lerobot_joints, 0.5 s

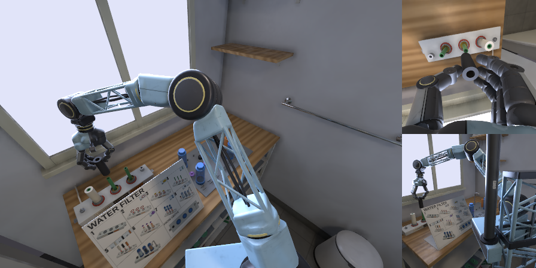R joints -22 44 48 77 -26 68 -48, 538 623 1088, -6 12 -99, -45 88 14, 31, tips 0 -27 175, 30 23 177, 0 27 178, -30 24 178. Torso joints 475. Base. Camera 25 196 1636, 76 -8 -64, -10 -99 0
{"j1.pos": -22.1, "j2.pos": 43.7, "j3.pos": 48.2, "j4.pos": 76.5, "j5.pos": -26.4, "j6.pos": 68.4, "j7.pos": -47.7, "grip.pos": 20, "thumb_x.pos": 0.0, "thumb_y.pos": -26.8, "thumb_z.pos": 175.4, "index_x.pos": 30.3, "index_y.pos": 23.5, "index_z.pos": 177.1, "middle_x.pos": 0.0, "middle_y.pos": 27.5, "middle_z.pos": 178.3, "ring_x.pos": -30.3, "ring_y.pos": 23.7, "ring_z.pos": 177.8, "t1.pos": 475.2, "forward.pos": 0.0, "left.pos": 0.0, "turn_left.pos": 0.0}

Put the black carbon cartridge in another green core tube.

{"j1.pos": -22.7, "j2.pos": 44.1, "j3.pos": 48.1, "j4.pos": 76.2, "j5.pos": -26.6, "j6.pos": 67.8, "j7.pos": -47.4, "grip.pos": 11, "thumb_x.pos": 0.0, "thumb_y.pos": -24.0, "thumb_z.pos": 174.6, "index_x.pos": 30.3, "index_y.pos": 23.6, "index_z.pos": 177.0, "middle_x.pos": 0.0, "middle_y.pos": 23.5, "middle_z.pos": 177.3, "ring_x.pos": -30.3, "ring_y.pos": 24.4, "ring_z.pos": 177.9, "t1.pos": 475.3, "forward.pos": 0.3, "left.pos": 0.0, "turn_left.pos": 0.0}
